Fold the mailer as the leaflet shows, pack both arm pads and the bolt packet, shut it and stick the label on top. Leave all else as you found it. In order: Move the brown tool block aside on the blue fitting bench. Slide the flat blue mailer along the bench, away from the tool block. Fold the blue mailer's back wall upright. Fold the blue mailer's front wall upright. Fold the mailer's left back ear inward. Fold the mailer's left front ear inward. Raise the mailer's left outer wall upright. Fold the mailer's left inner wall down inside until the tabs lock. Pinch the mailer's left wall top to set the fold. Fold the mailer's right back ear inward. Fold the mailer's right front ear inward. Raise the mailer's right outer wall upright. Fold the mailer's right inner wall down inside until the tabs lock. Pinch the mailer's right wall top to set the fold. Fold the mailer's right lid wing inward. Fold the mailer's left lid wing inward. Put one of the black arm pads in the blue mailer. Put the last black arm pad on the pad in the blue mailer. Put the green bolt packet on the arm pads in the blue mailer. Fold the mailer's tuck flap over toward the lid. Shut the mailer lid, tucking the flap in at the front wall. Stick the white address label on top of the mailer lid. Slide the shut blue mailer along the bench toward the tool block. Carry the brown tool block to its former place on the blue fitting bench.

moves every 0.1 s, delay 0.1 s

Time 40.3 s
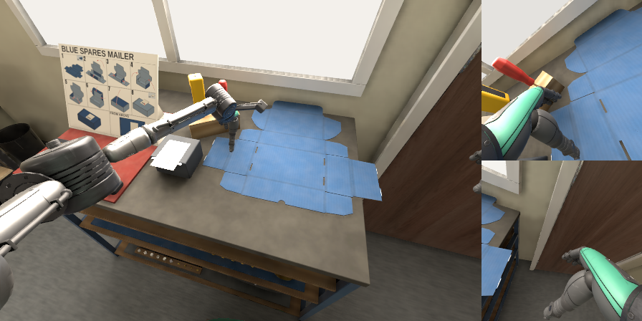C548 R638599328482598507559505580096t515488623i521605624m504606626r487607622l472604602e623568222 L493625388500600494497494400096t515513623i521394624m504393625r488394622l472397603e438566300 E508541

R459533528495498500500e467538536
R455526531496496498500e466531537
R453519532497495496500e465524536
R453512532498494494500e465519534
R454505531499494493500e466514533
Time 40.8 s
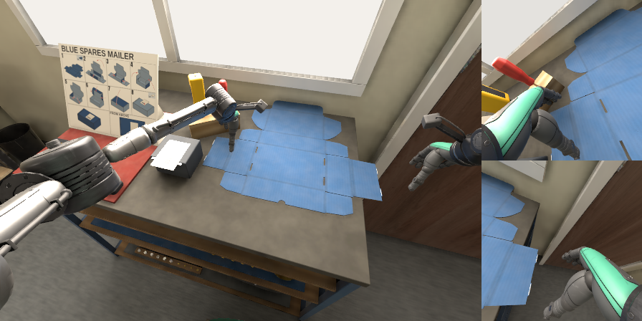C548 R617618342481598496557514581096t515488623i521605624m504606626r487607622l472604602e606586240 L493625388500600494497494400096t515513623i521394624m504393625r488394622l472397603e438566300 E508541

R456500529500494493500e468509529
R460496526501494494500e471505525
R466494521501495494500e475503521
R472495516500496495500e480502517
R479494512501497496500e485501512
